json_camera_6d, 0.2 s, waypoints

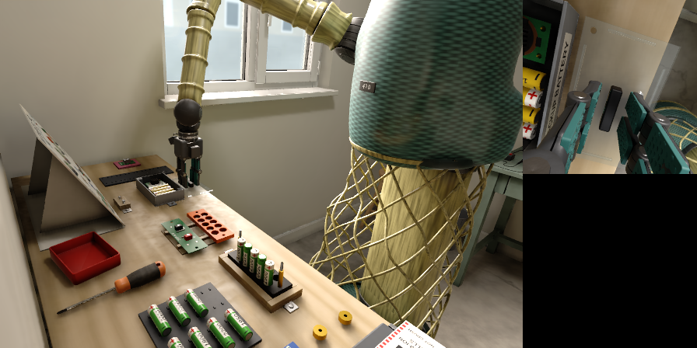R -248 19 1124, -7 93 37, 77 -18 61, 30. Base. Camera 484, 6 -92 -38
{"arm": {"position": [-0.248, 0.019, 1.124], "rotation": [-0.630, -0.330, 0.703, 0.773, -0.182, 0.607], "gripper": 0.030}, "base": [0.000, 0.000, 0.000]}

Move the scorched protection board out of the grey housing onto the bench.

{"arm": {"position": [-0.246, -0.008, 1.113], "rotation": [-0.625, -0.333, 0.706, 0.777, -0.181, 0.603], "gripper": 0.033}, "base": [0.000, 0.000, 0.000]}
